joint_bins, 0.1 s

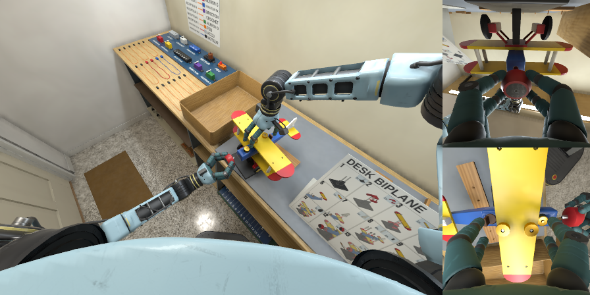R joints 109 24 -127 90 -71 62 111, 500 -117 206, 0 -1 -100, -57 82 -1, 99, tips 18 -58 132, 19 58 131, -19 58 131, -19 -58 131. L joints 0 27 -46 83 -4 41 -67, 419 0 132, 54 -81 21, 83 56 -1, 28, tips 20 21 130, 19 -23 130, -19 -23 130, -19 23 130. Torso joints 856. Base. Head 5 57. Camera 123 5 692, 54 4 -84, 8 -100 0

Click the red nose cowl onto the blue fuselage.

128 128 128 128 128 128 128 227 128 128 128 128 128 128 128 128 128 128 128 128 128 128 128 128 128 129 128 30 128 129 129 128 127 130 128 127 130 128 129 130 128 128 128 128 128 128
